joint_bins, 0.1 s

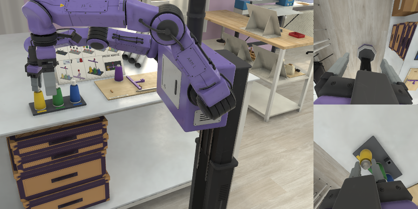R joints 107 5 -46 47 70 -79 3, 636 -486 1009, 9 -3 -100, -33 -94 0, 33. L joints 151 -4 19 63 28 -107 53, 555 114 1288, 0 0 -100, 0 -100 0, 94. Torso joints 823. Base. Camera 532 1013 1689, -29 -83 -48, -95 31 4

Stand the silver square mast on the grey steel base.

137 124 127 139 127 128 124 90 128 128 128 129 128 128 128 255 128 128 128 128
